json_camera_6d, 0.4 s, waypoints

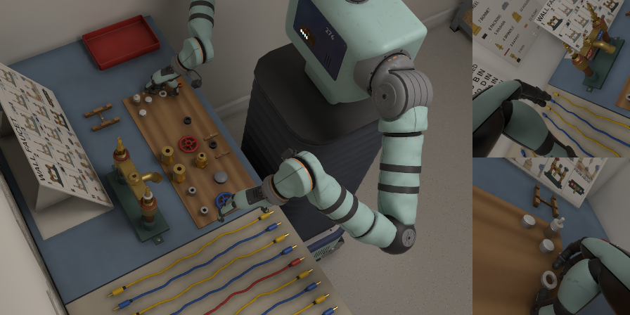R -216 -182 1791, -10 59 80, -100 -4 -9, 19, tips 14 17 90, 14 62 91, 5 37 62. L 16 121 1346, -9 51 86, 98 -10 17, 81, tips 13 10 103, 18 -89 104, 3 -90 105. Base. Camera 1458, 9 -51 -86
{"right": {"position": [-0.216, -0.182, 1.791], "rotation": [0.015, 0.808, -0.589, -0.995, -0.044, -0.086], "gripper": 0.019, "thumb": [0.014, 0.017, 0.090], "index": [0.014, 0.062, 0.091], "middle": [0.005, 0.037, 0.062]}, "left": {"position": [0.016, 0.121, 1.346], "rotation": [-0.174, -0.855, 0.489, 0.980, -0.104, 0.167], "gripper": 0.081, "thumb": [0.013, 0.010, 0.103], "index": [0.018, -0.089, 0.104], "middle": [0.003, -0.090, 0.105]}, "base": [0.000, 0.000, 0.000]}

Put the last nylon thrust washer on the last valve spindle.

{"right": {"position": [-0.216, -0.181, 1.794], "rotation": [0.022, 0.814, -0.581, -0.996, -0.033, -0.083], "gripper": 0.013, "thumb": [0.014, 0.021, 0.091], "index": [0.014, 0.058, 0.092], "middle": [0.005, 0.037, 0.062]}, "left": {"position": [0.016, 0.121, 1.346], "rotation": [-0.168, -0.856, 0.489, 0.982, -0.101, 0.161], "gripper": 0.081, "thumb": [0.013, 0.010, 0.103], "index": [0.018, -0.089, 0.104], "middle": [0.003, -0.090, 0.105]}, "base": [0.000, 0.000, 0.000]}
